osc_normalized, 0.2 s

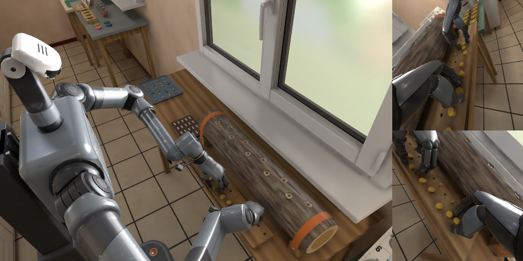R 503 -273 893, 0 0 -100, 89 46 0, 22, tips 17 27 124, 25 66 125, 6 66 124, -13 40 67. L 473 -80 892, 1 0 -100, -60 80 0, 23, tips 17 -27 124, 25 -66 125, 6 -67 124, -13 -40 67. Base. Camera 197 -682 1802, 26 69 -67, 90 -43 -10

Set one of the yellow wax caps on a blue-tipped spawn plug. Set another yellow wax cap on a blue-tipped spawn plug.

[0.000, 0.000, 0.000, 0.000, 0.000, 0.000, 0.64, 0.000, 0.020, 0.002, -0.001, -0.018, -0.002, 0.000, -0.025, 0.002, 0.000, 0.000, 0.000, 0.000, 0.000, 0.000, 0.000, 0.000, 0.000, 0.65, 0.000, -0.028, -0.001, 0.001, 0.025, 0.001, 0.000, 0.026, 0.000, 0.000, 0.000, 0.000, 0.000, 0.000, 0.000]
